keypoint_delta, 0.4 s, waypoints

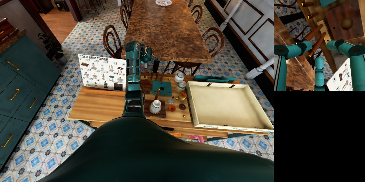R 66 534 566, 11 95 30, -85 25 -46, 36, tips 0 -26 152, 23 13 152, -23 13 152. Base. Head -11 59. Camera 824, 0 85 52, 100 0 0

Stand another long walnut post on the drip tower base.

R463514578501498500507497507t500500500i500500500m500500500 B500500500
